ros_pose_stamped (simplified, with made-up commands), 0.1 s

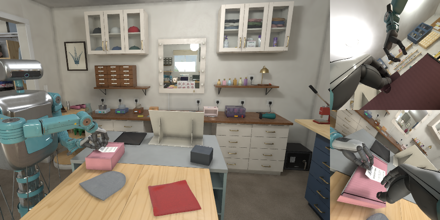R 543 -23 141, 1 3 -100, 30 95 3, 24, tips 15 27 125, 21 66 125, 4 66 125. L 486 63 96, 91 -11 -41, -40 6 -91, 0, tips 16 -40 123, 21 -51 125, 5 -50 124. Base. Camera 1056 -974 585, -13 97 -22, 99 14 -1
right_pose: {position: {x: 0.5434, y: -0.0229, z: 0.1412}, orientation: {x: 0.153, y: 0.988, z: 0.014, w: 0.003}}
right_gripper: {position: 0.0239}
right_thumb: {thumb_x: 0.0151, thumb_y: 0.0274, thumb_z: 0.1245}
right_index: {index_x: 0.0210, index_y: 0.0662, index_z: 0.1252}
right_middle: {middle_x: 0.0041, middle_y: 0.0664, middle_z: 0.1255}
left_pose: {position: {x: 0.4864, y: 0.0634, z: 0.0957}, orientation: {x: -0.554, y: 0.630, z: -0.407, w: 0.362}}
left_gripper: {position: 0.0000}
left_thumb: {thumb_x: 0.0156, thumb_y: -0.0401, thumb_z: 0.1235}
left_index: {index_x: 0.0209, index_y: -0.0506, index_z: 0.1254}
left_middle: {middle_x: 0.0050, middle_y: -0.0496, middle_z: 0.1240}
base: {forward: 0.0000, left: 0.0000, turn_left: 0.000}

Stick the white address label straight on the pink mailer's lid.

right_pose: {position: {x: 0.5431, y: -0.0226, z: 0.1412}, orientation: {x: 0.152, y: 0.988, z: 0.015, w: 0.003}}
right_gripper: {position: 0.0234}
right_thumb: {thumb_x: 0.0153, thumb_y: 0.0273, thumb_z: 0.1245}
right_index: {index_x: 0.0212, index_y: 0.0658, index_z: 0.1256}
right_middle: {middle_x: 0.0041, middle_y: 0.0663, middle_z: 0.1255}
left_pose: {position: {x: 0.4861, y: 0.0638, z: 0.0987}, orientation: {x: -0.554, y: 0.630, z: -0.407, w: 0.362}}
left_thumb: {thumb_x: 0.0181, thumb_y: -0.0560, thumb_z: 0.1174}
left_index: {index_x: 0.0199, index_y: -0.0397, index_z: 0.1207}
left_middle: {middle_x: 0.0050, middle_y: -0.0426, middle_z: 0.1197}
base: {forward: -0.0001, left: 0.0002, turn_left: 0.000}
